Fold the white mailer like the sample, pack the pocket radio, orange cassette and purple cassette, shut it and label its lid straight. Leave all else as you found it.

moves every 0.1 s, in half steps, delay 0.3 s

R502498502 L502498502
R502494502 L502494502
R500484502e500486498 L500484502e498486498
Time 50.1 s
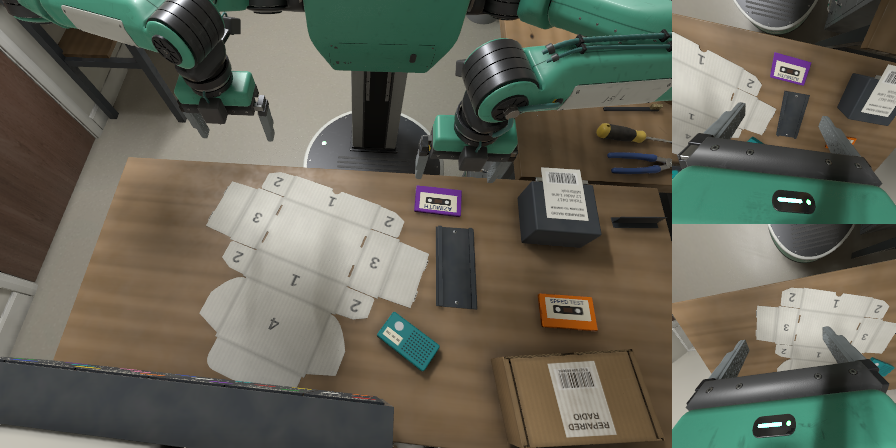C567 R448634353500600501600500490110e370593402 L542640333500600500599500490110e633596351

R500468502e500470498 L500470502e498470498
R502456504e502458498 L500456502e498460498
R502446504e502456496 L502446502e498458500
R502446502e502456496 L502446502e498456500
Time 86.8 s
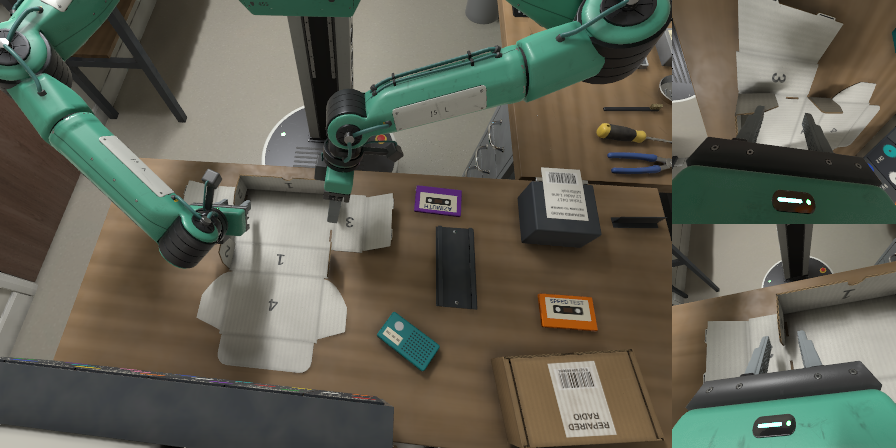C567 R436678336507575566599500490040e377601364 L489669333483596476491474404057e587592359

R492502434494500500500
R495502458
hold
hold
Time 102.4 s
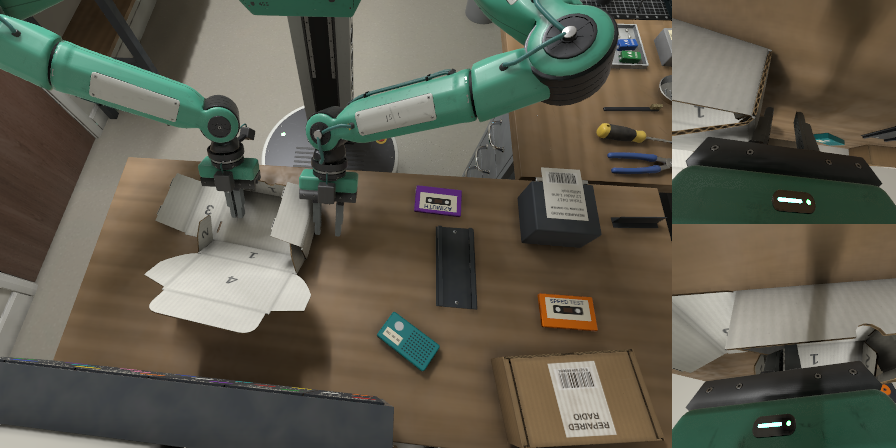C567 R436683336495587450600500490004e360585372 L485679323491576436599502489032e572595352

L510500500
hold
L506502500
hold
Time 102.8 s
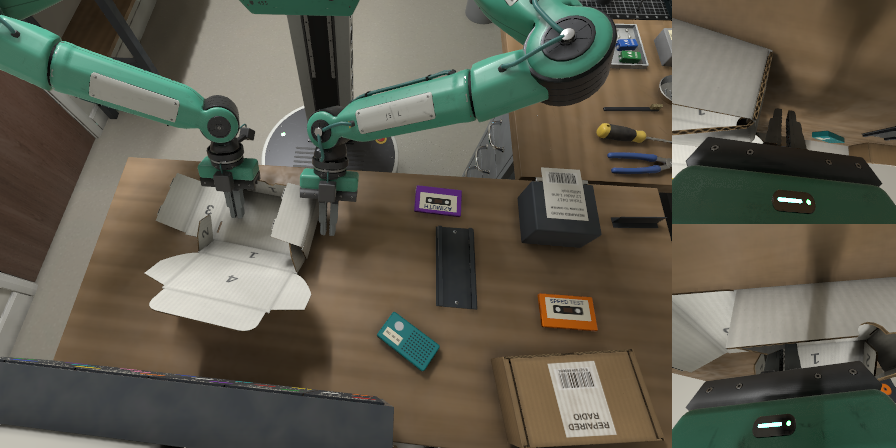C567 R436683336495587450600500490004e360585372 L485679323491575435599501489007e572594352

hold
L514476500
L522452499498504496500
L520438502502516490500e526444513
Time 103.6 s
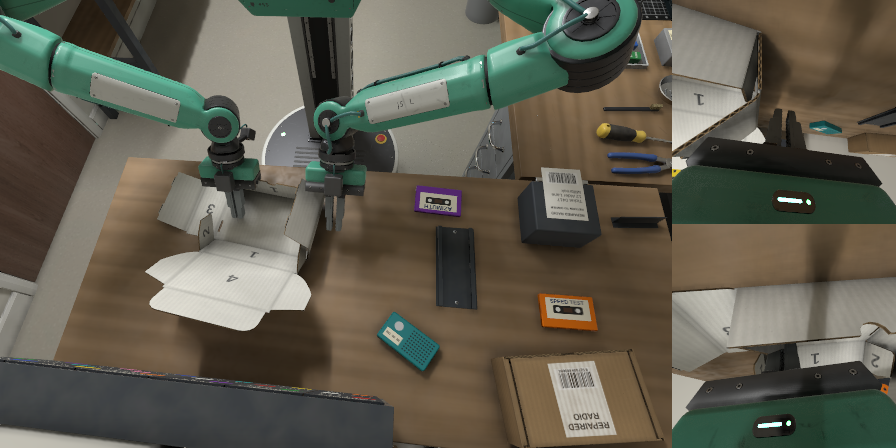C567 R436682336495587450600500490003e360585372 L489669323490576436598496481007e578583354

L496472504508532484500
L496476506510534484500
L496476506510534484500e492452510
L494476506508532484500
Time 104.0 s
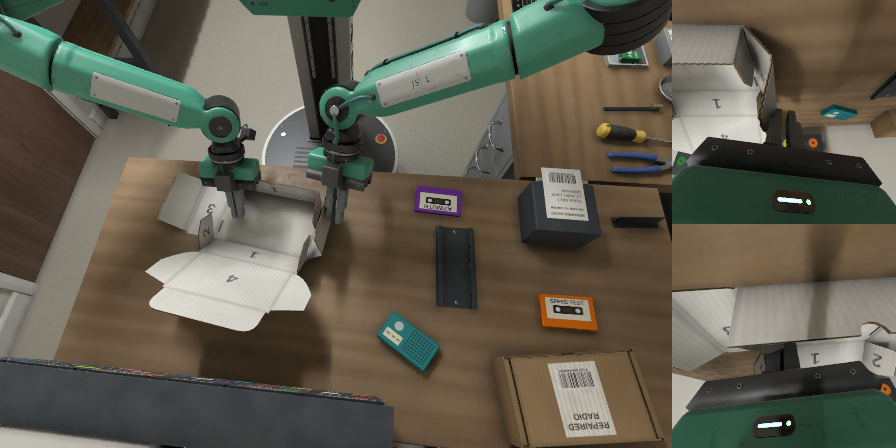C567 R436683336495587450599500490003e360585372 L489662324485581443589486458007e580573357

L494476506508532482500
L494480506508534484500
L494482504506534484540e496482504
L492486504504534484540
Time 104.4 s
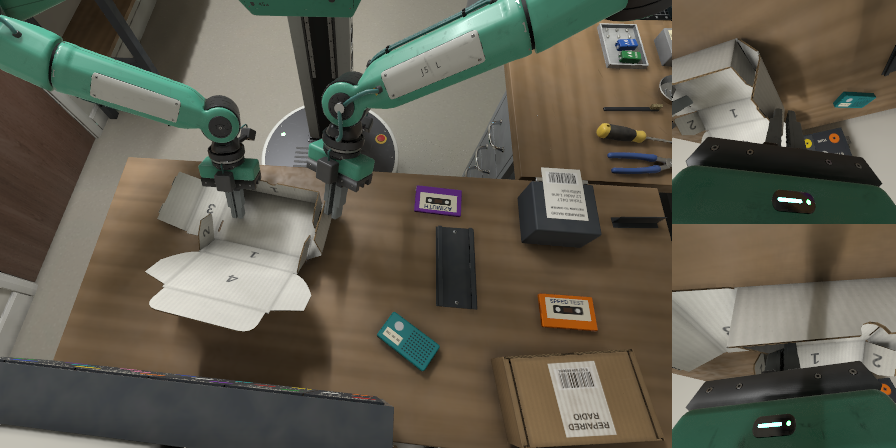C567 R436683336495587450599500490002e360585372 L488657325483586452574480436007e578563359

L488488506504534486540
L486492506504536488521
L486492504504536488500
L486496504502536488500
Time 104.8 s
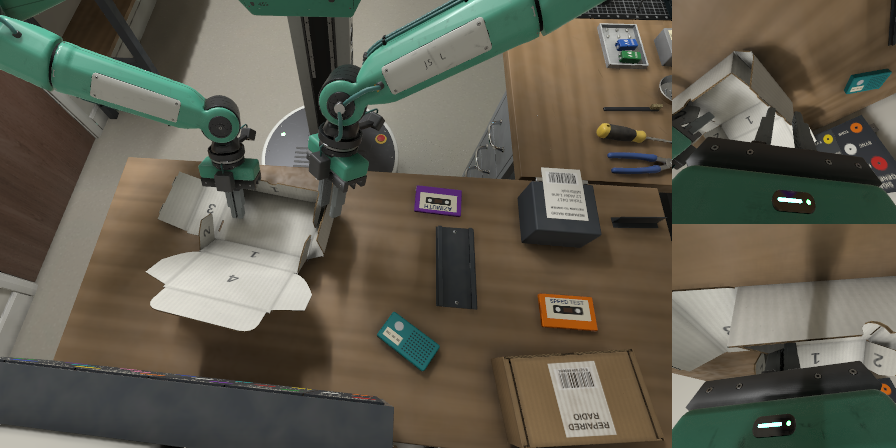C567 R436683336495587450600500490002e360585372 L487654326482590460553475419046e577559360

L484498504502536488500
L484500506502536488500
L484500504502536490500e482494494
L482502504500536490500
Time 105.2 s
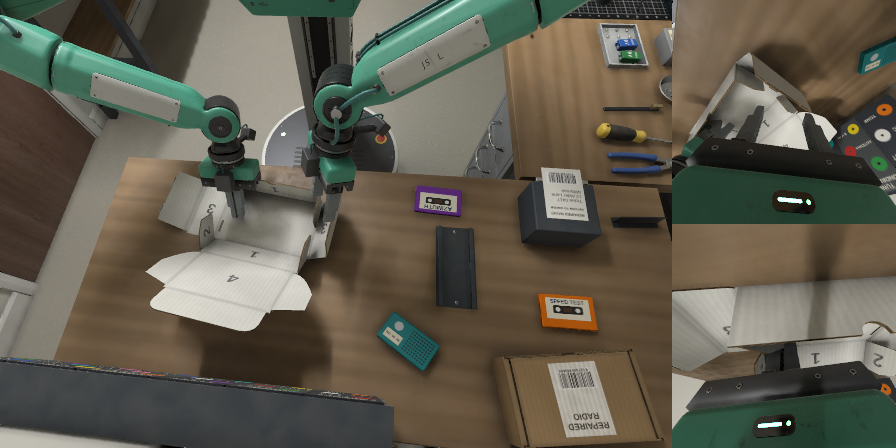C567 R436683335495587450599500490002e360585372 L483653326480592467527473407058e574557360

L482506504500536490500
L484512504502536490500
L484520504502534490500
L490532504500522494500
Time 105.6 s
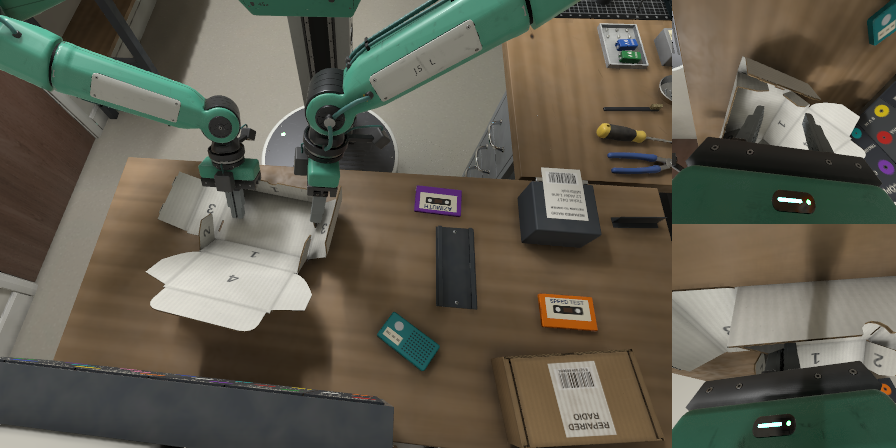C567 R436683335495587450599500490002e360585372 L480653327480594473499473404058e570556358

L496538504500510498500
L500528504500504500500
L500514502e490506494
hold
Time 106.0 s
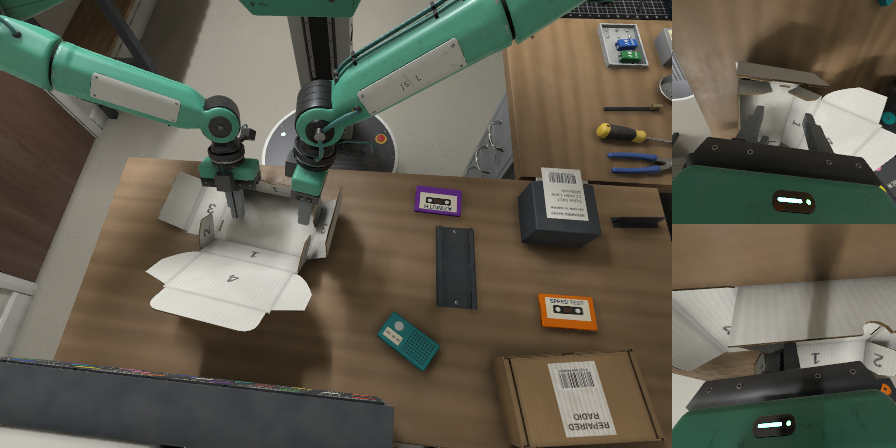C567 R436683335495587450599500490002e360585372 L477659327480596478478474406058e567560355

hold
hold
hold
hold
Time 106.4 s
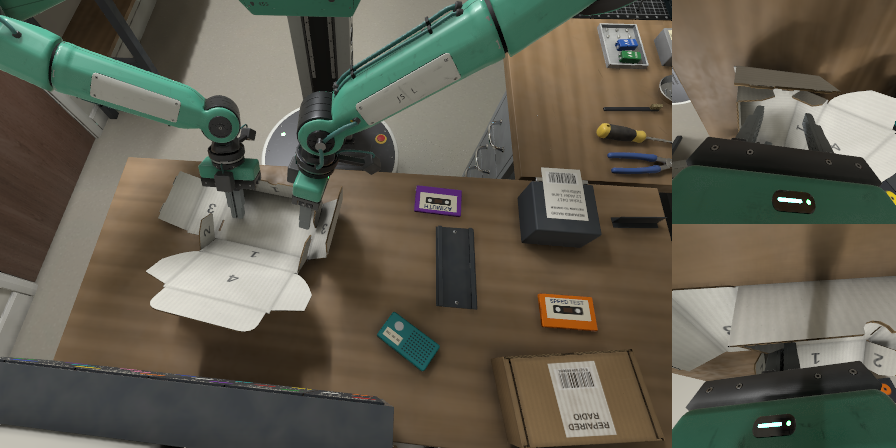C567 R436683335495587450599500490002e360585372 L477662328480596479477474406058e566561355

L504516504500502498500e508526494
L506532506e516548490
L506534504e510546490
L502524502
L500516502
L500510502
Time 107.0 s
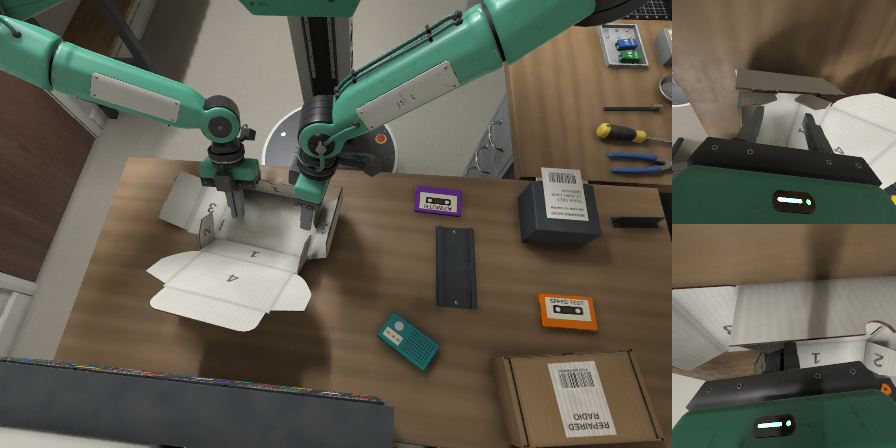C567 R436683336495587450599500490002e360585372 L478666328481596479476475406058e568567353

hold
L502508500
L502506500498500500500
hold
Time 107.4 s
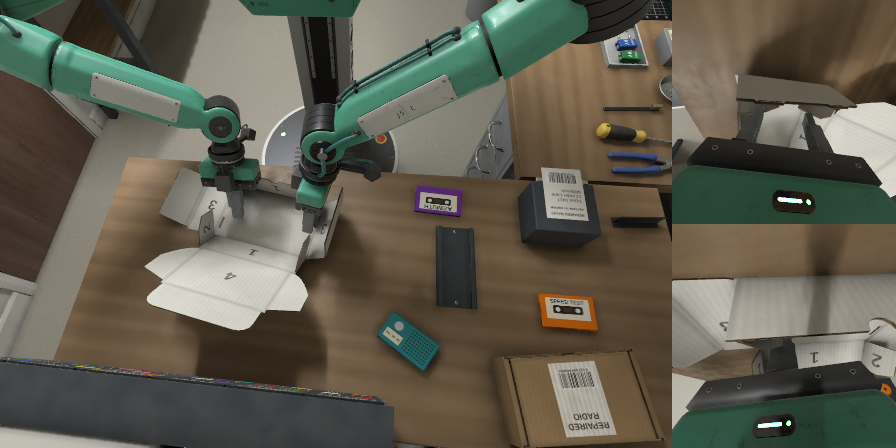C567 R436683336495587450599500490000e361585372 L478669328481596479476475406058e568569353

hold
L500498502500500500500
hold
L500500500
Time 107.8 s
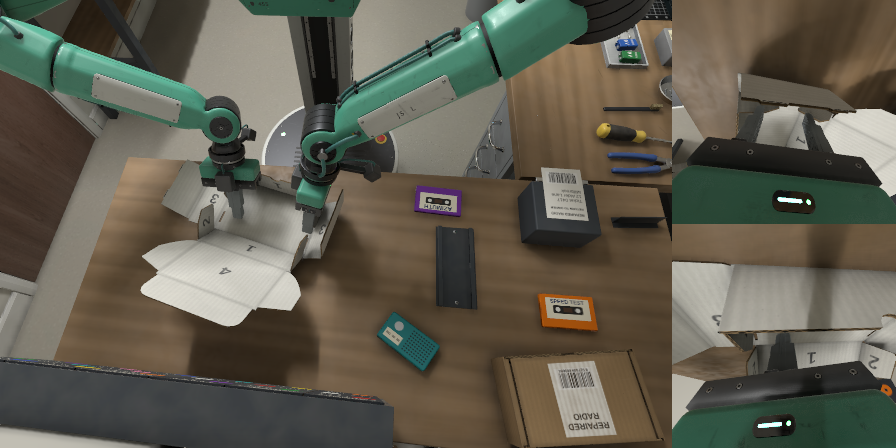C567 R436683336495586450599500490000e361585372 L477669328480596479476474406058e568569353

hold
hold
hold
R498478500504510498540
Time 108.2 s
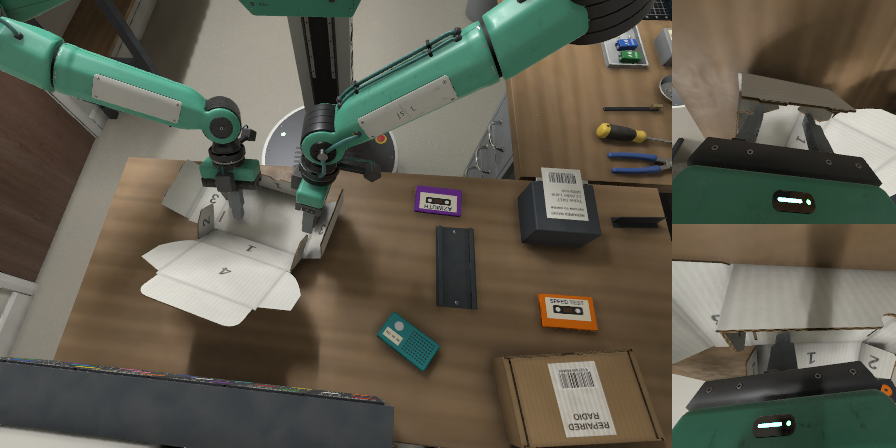C567 R436683336495586450599500490000e361585372 L477669328480596479476475406058e568569353

R496454500510520498500
R494436500514528498500
R490434500516530496500
R474438499520524494500
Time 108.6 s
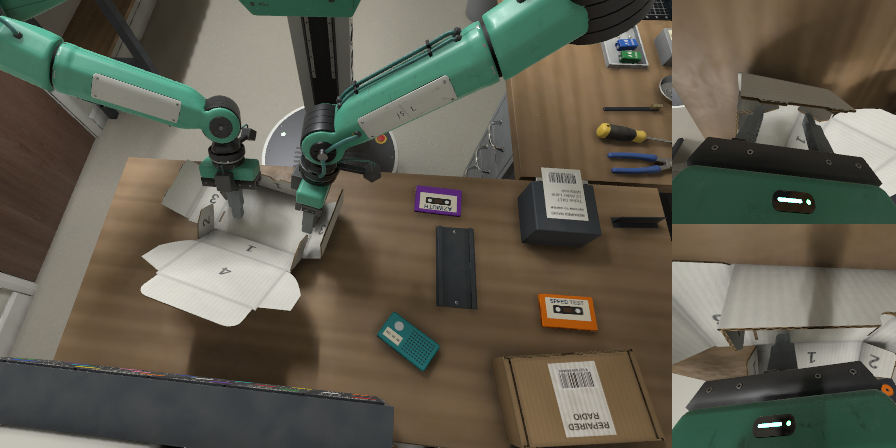C567 R436680335493588452599500485015e360582372 L477669328480596479476475406058e568569353

R458448497524514493500
R446464495526506491500
R446486493526502491500
R460518485522500491500
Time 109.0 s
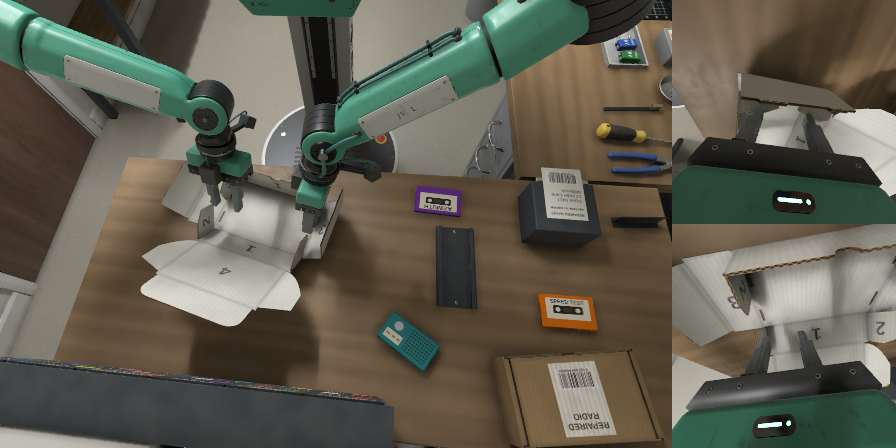C567 R432667335488593466594500467040e355574377 L478669328480596479476475406058e568569353

R480544480520500494500
R492552480516500496500e512532484
R496544486510500496500e512528486
R496524494506500498500e504516494
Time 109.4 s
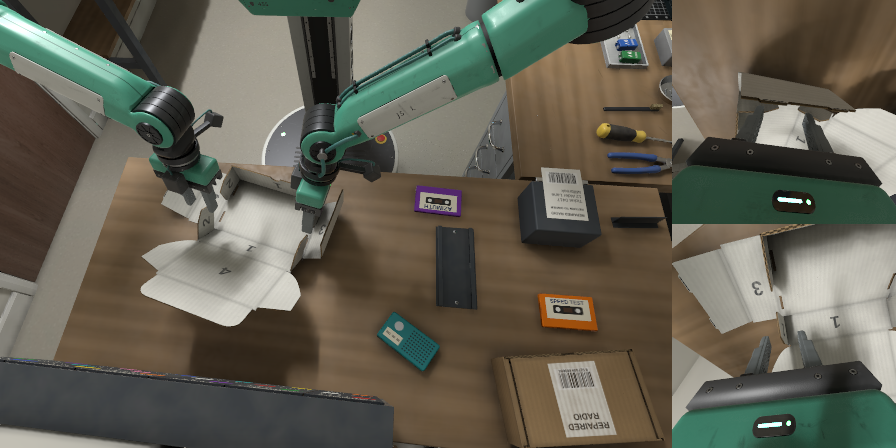C567 R422667332494598483594500465040e349577381 L477669328480596479476475406058e568569353

R498508500
hold
R502498502498500500460
hold
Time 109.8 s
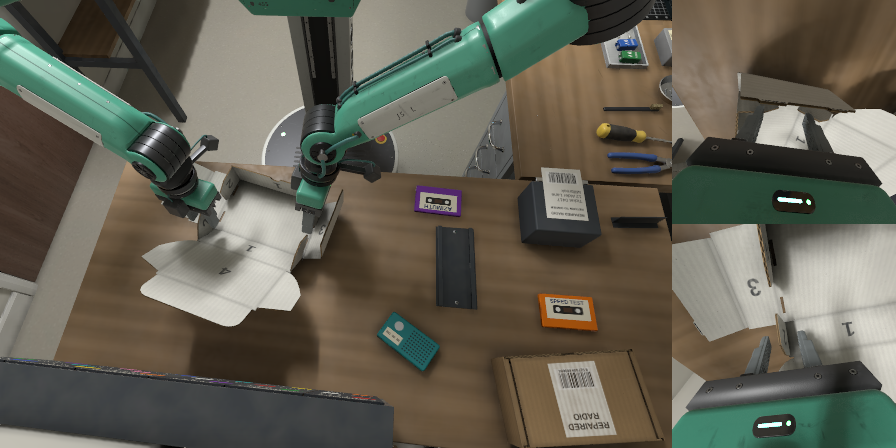C567 R421675329496600491594500465040e350581379 L477669328480596479476475406058e568569353

hold
hold
L502502502
hold
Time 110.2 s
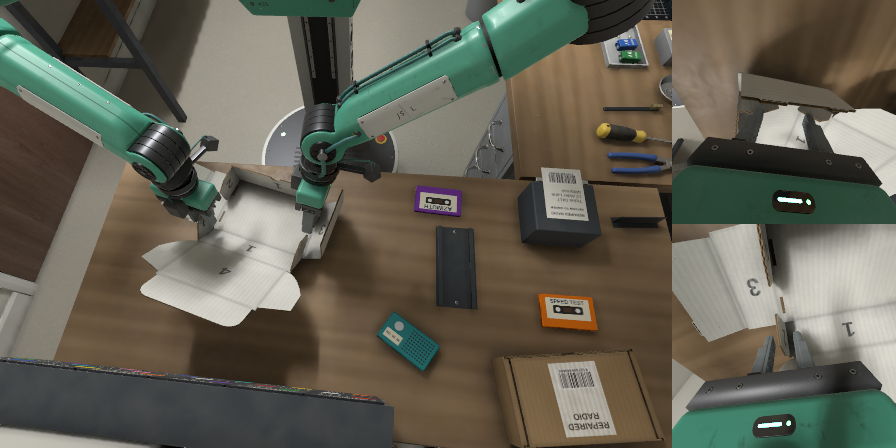C567 R421675329496599490594500465006e350581379 L477669328480596479476475406058e568569353

R500498500498500502500
R502498498486496506500 L502502502500496500500
R506498494474492511500 L504502500500494500500
R508500494466488511500 L504502502498492500500
R508500492466488511500 L504502502498492500500
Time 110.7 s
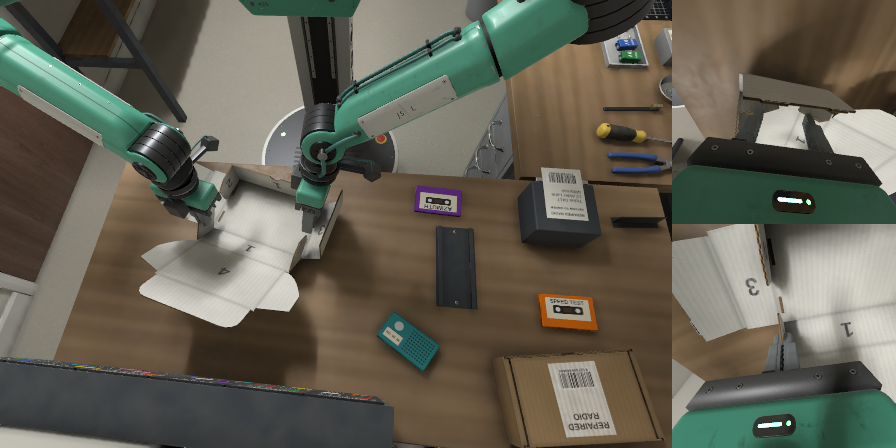C567 R421675329495599486594500466002e351580379 L477669328480596479477475406058e568569353

R508502494466488511500 L504504502500492500500
R508502494466488509500 L504504500500492500500
R508504494466488509500 L504504502498492500500
R508504494466488509500e506516492 L504504502498492500500
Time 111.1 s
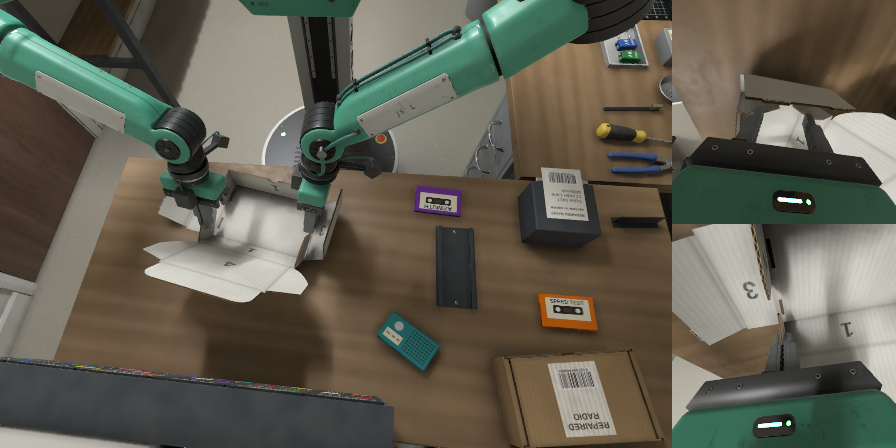C567 R423675327489592462597500474002e352580378 L478669328482596478482475405058e568569353

R508504492464488507500e508522492 L504504502500492500500
R508506492464488507500 L504504502502492500500
R506506492466490507500 L502508500512496498500
R506506492468490505500 L502514500524498495500
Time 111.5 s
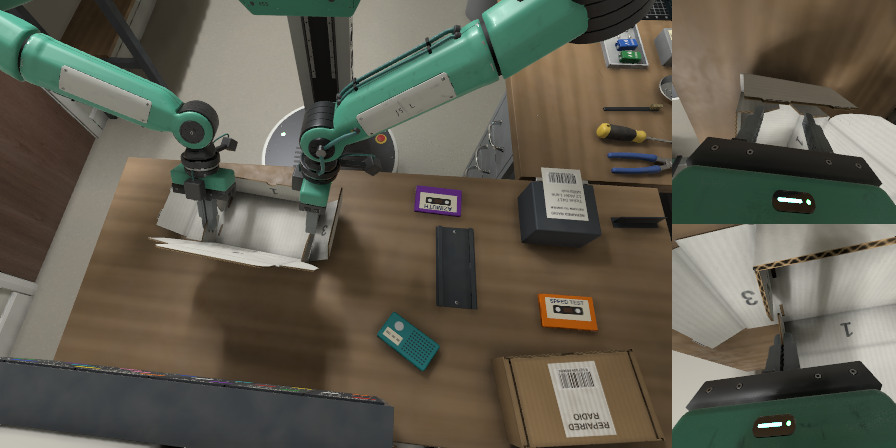C567 R424676326489578439598500482002e353583377 L479669328483596477488475404058e568569353

R504504494478492503500 L502516500530500495500
L500516502528500497497
L500514504520500500500e490522492
L500510504512500500500
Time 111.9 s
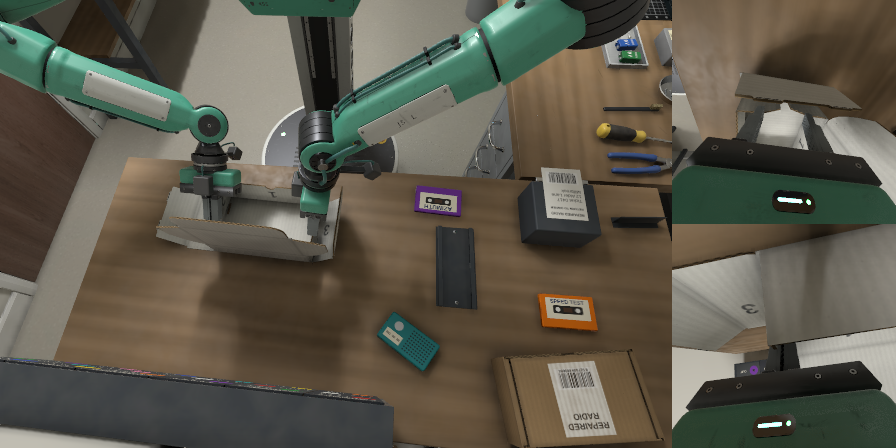C567 R425678324492564423599500489002e353590376 L479670327486599491489490401058e567572352

L500508504
hold
hold
hold
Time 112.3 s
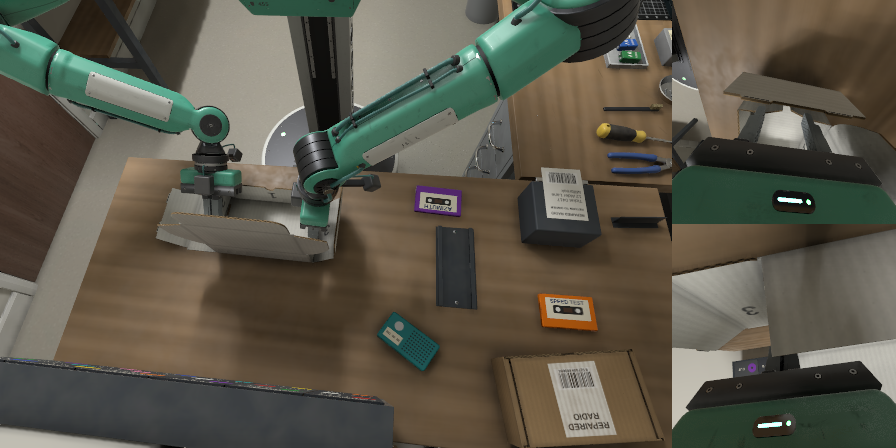C567 R425678324492563423599500490002e353590376 L479671327486599501489500401054e566574351

hold
R500498500500500500522 L500510504502502498496
R500500502502500500500
R500506510512502498500 L500512506502502500500
R502514518526502497500 L500512506502504500500
R503520524534502497500
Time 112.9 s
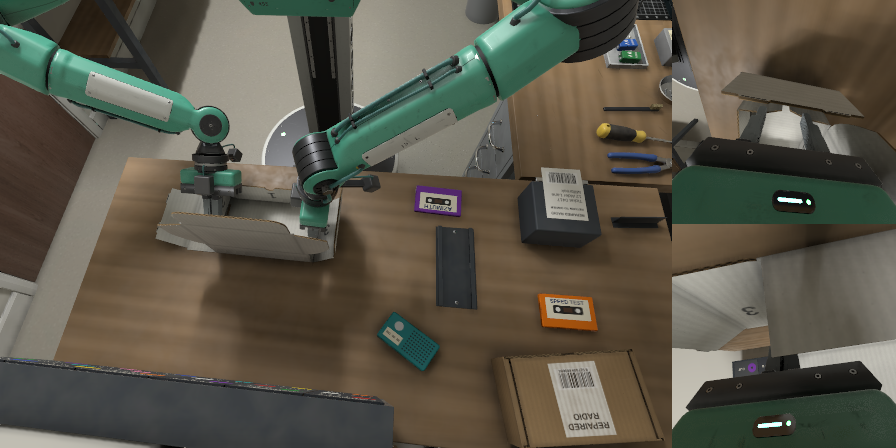C567 R425678324492563423599500490002e353590376 L479671327486599501489500401051e566574351

R502516520534502495500
R503516522534502495500
R503514522532502495500
R502506514520502498500
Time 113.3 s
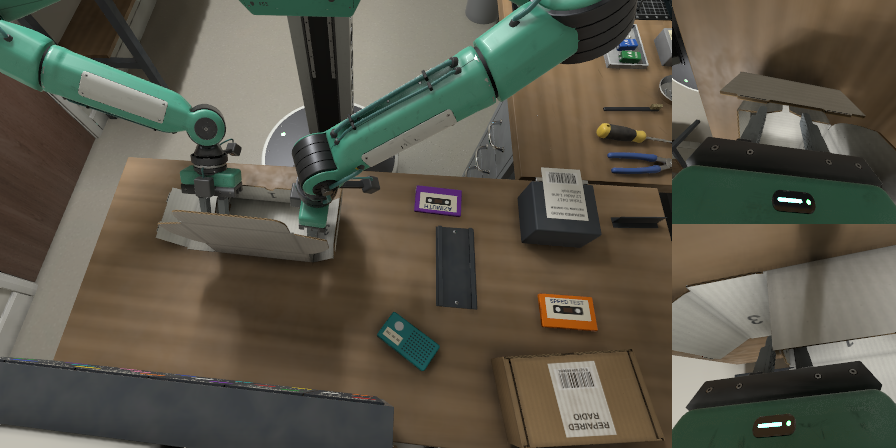C567 R426681328492578438599500488024e353587377 L478671327486599502487500401050e566575351

hold
hold
R502500500500500500476
hold
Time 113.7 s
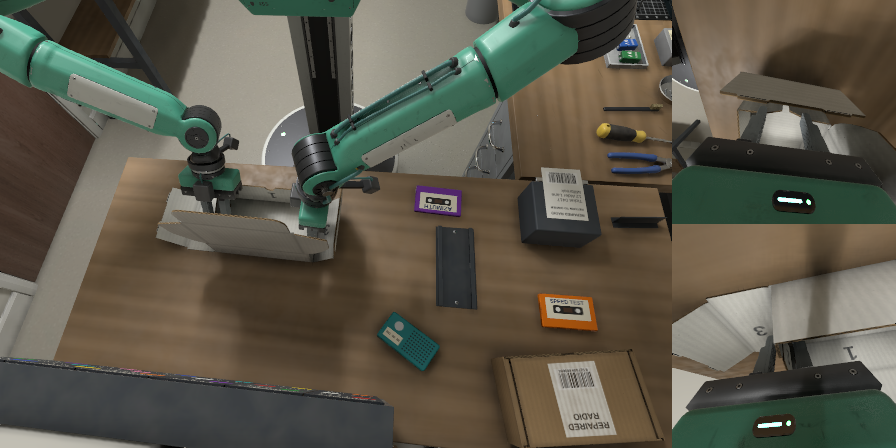C567 R426683331493586450599500487024e354584377 L478671327486599502487500401050e566575351

L502512504
R500498502
L502506504
L502478506500496500500
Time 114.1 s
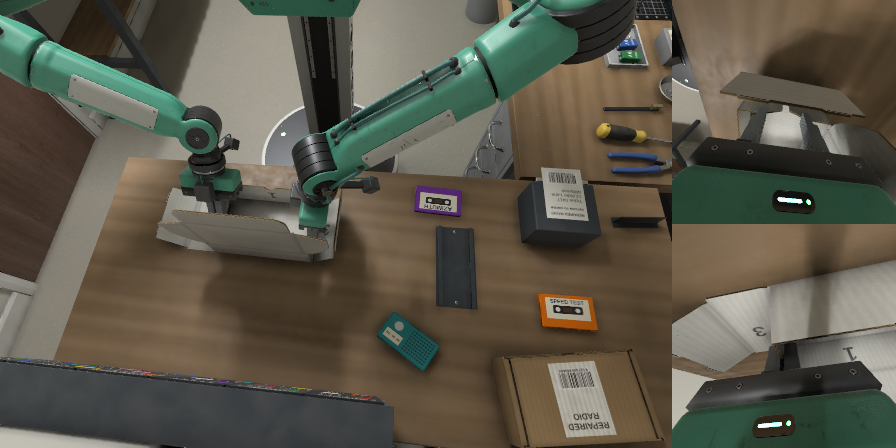C567 R426683330493586450599500487003e354585376 L478671327486599502487500401050e566575351

L504448510502488500500
L504432510504478502500e510464512
L506436508506470502500
R500498502 L506446506506464502500
L506454504506464502500
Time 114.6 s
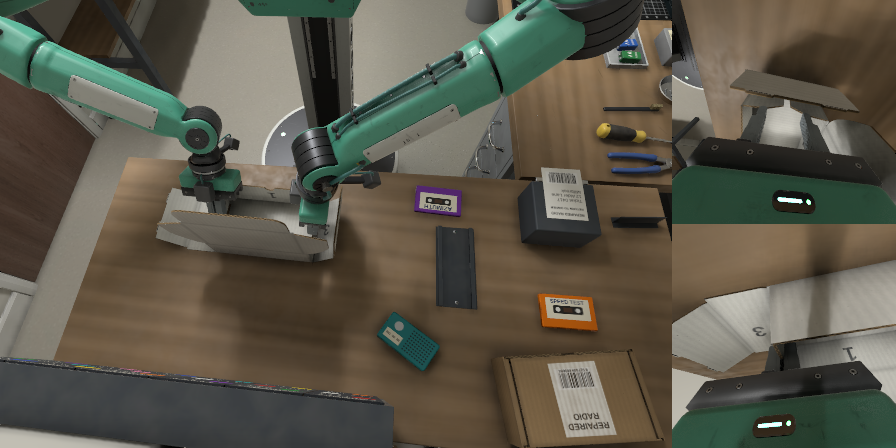C567 R426683330493586450599500487002e354584377 L479664328486599502493501400050e568570353

L510460504508464504500
L512468504508464504505e518486512
L516476502510466506500e520490512
L520482502512466508500
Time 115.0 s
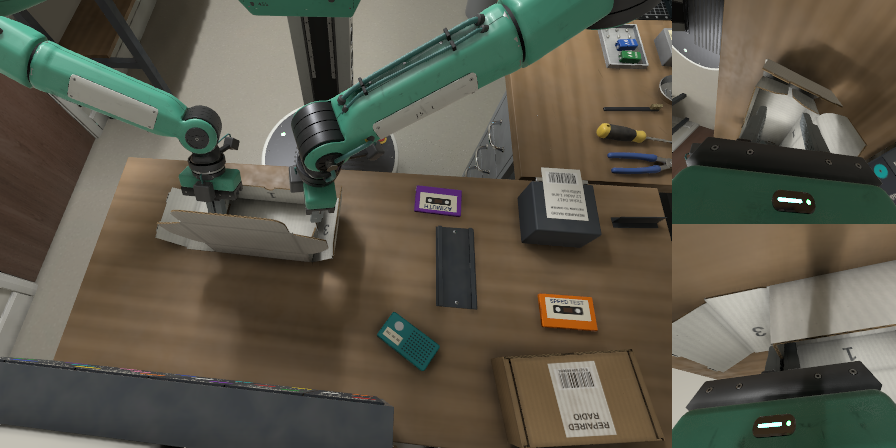C567 R426683330493586450599500487002e354584377 L480653329484599503519506402050e572564356

L524488499512466510500
L526494499512468512500
L530498497514468512500
L530502497514468512500
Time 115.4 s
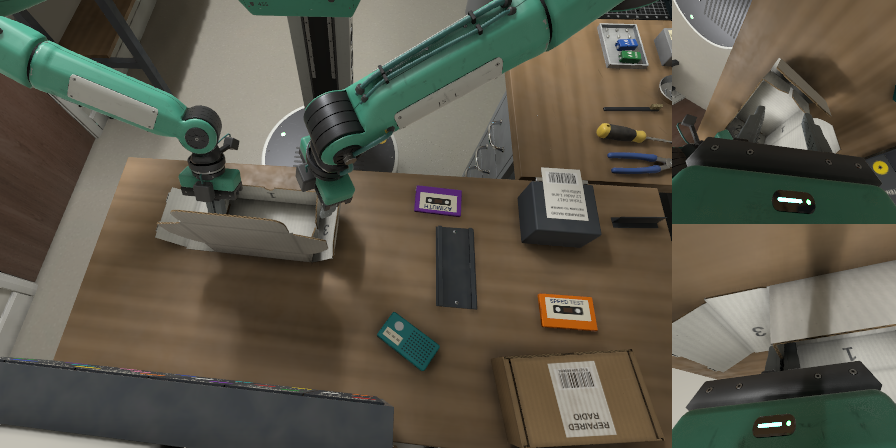C567 R426683330493586450599500487002e354584376 L484649329478597506543515411055e579563359

L530502497514468514500e538520517
L530502497514470514500e538518519
L530502495512470512500
L530504495514468512500
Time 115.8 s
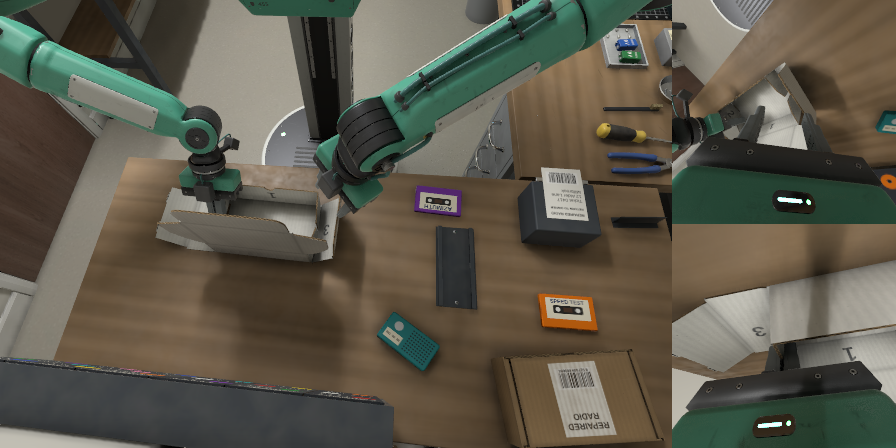C567 R426683330493586450599500487002e354584377 L490649328468594509561528426055e588567363

L528506495514468514500
L526506495514470514500
L524512495514470516500
L522520495516472516500
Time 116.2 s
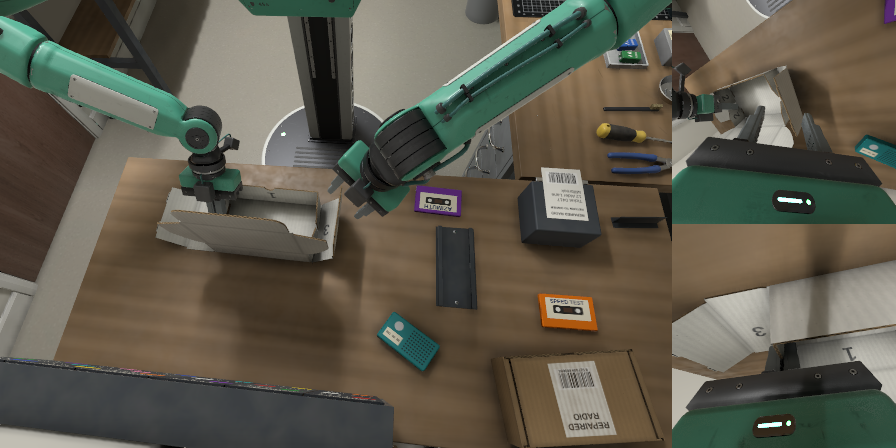C567 R426683330493586450599500487002e354584377 L496650327457590510573541445055e597571368

L516532496516474518500e522538511
L508544496517476522500e514546506
L498558498517478524500
L492564498517482524500
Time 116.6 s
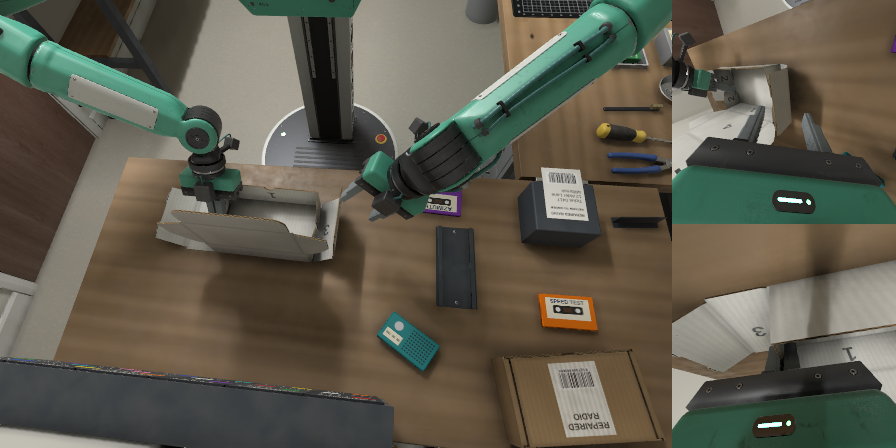C567 R426683330493586450599500487002e354584376 L502654325443581509576557470055e604578373

L492554500512488520500
L494538500508492514500
L496520500506494508500
L498508502
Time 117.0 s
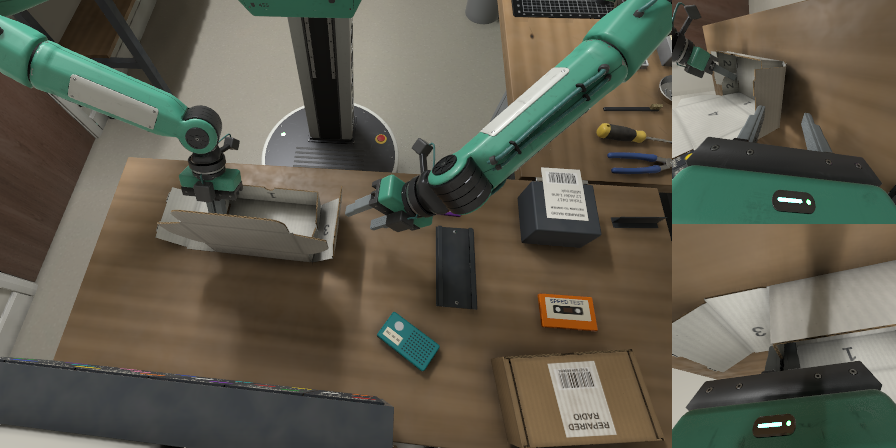C567 R426683330493586450599500487002e354585377 L501666324430571510570570486055e606592373

hold
hold
hold
L470502505
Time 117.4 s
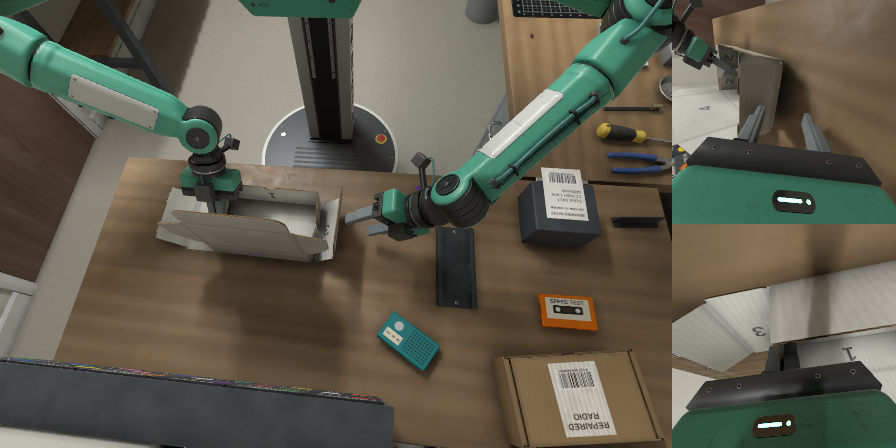C567 R426683330493586450599500487002e354585377 L500670324426567510566574492055e606595374

L444504507e463500467
L440502509e465498469
L454500507498500500500e469500475
L462498509e473500479
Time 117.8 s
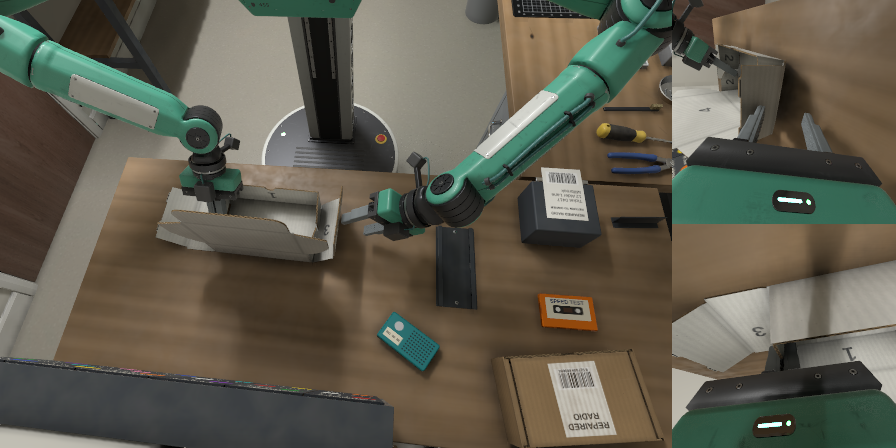C567 R426683330493586450599500487002e354584377 L495671324426567510566574491055e603595371

L462496507e471490477
L462496507498500486500e455464467
L464492507497500474497e435432458
L468492507495500466500e423414458
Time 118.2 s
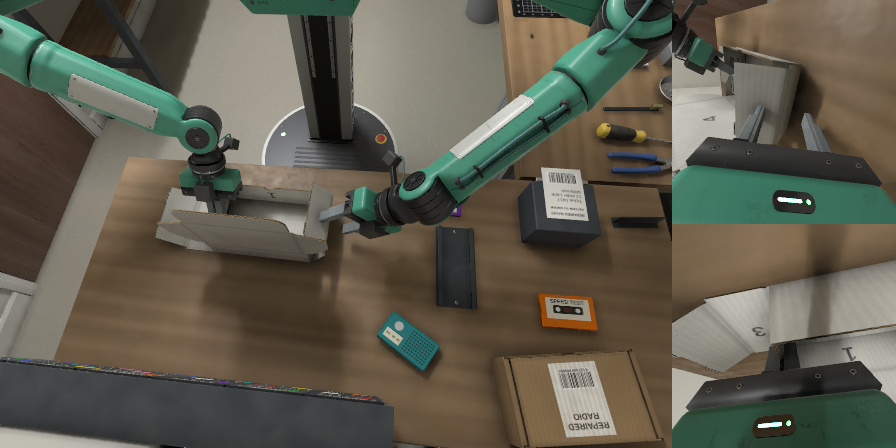C567 R426683330493586450599500487002e354584377 L486670326426567510566574491056e598594366

L476496505495500464500e421424464
L484500504495500466497e429448472
L490502502495500472500e443464479
L494502502496500480500e466486487
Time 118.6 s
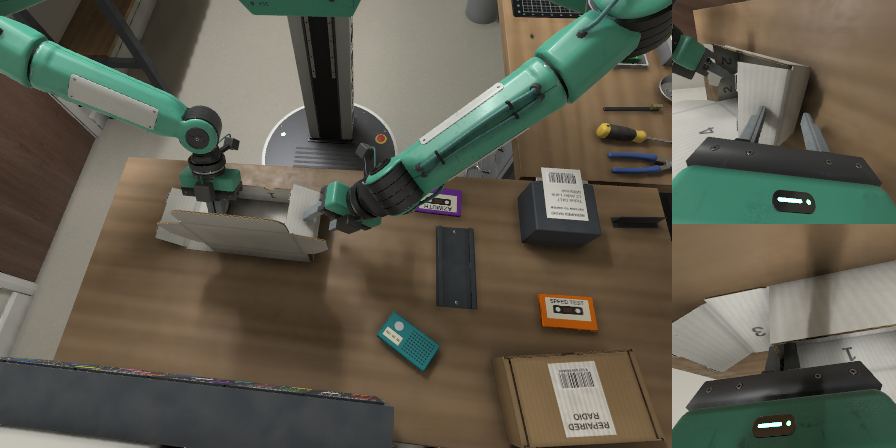C567 R426683330493586450599500487002e354585377 L479670326443582508581558489053e583578358

L496500502498500488500
hold
hold
hold
